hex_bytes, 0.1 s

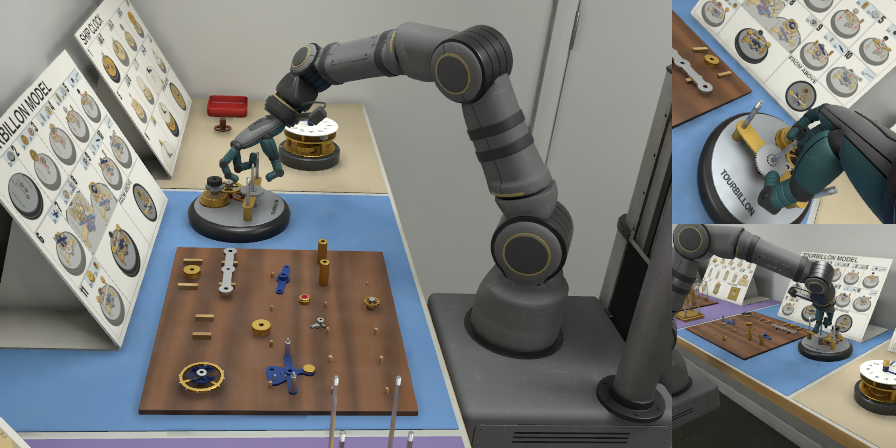R -106 556 1159, 3 98 -17, -97 -1 -23, 29, tips 13 10 91, 13 67 91, 5 37 56. Base. Camera 1477, 3 47 88, 100 -6 0

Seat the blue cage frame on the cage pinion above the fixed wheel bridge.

8B380675F7D98008C9A2E800800800800800800800800800800800800
